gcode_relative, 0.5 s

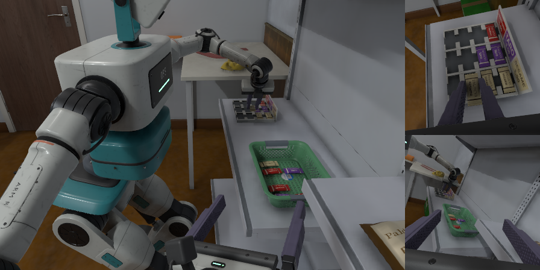R 399 -338 250, 30 95 -7, 92 -27 27, 128. L 405 497 74, -7 54 -84, 99 12 0, 27. Base. Camera 364 -694 589, -14 86 -50, 99 16 -1

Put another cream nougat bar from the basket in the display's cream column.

T2 G91 G1 X-5.2 Y14.7 Z-12.9 A0.1 B0.1 C1.5 S22.2
